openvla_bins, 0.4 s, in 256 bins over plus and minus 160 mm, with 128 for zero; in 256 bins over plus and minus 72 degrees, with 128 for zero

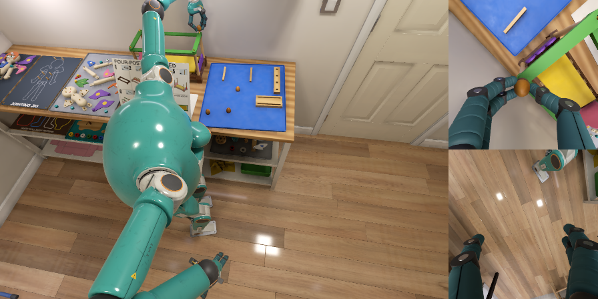R -37 464 845, 6 50 87, 48 -77 41, 126, tips 0 -75 146, 12 74 147, -12 74 147. L -147 -696 1307, 6 51 86, -80 54 -27, 16, tips 0 17 145, 12 -17 146, -12 -16 146. Base. Camera 1024, -5 -51 -86

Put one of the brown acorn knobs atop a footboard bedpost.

128 128 128 128 128 128 255 128 128 128 128 128 128 128 128 128 128 131 133 128 128 128 3 128 128 128 128 128 128 128 128 128 128 128 128
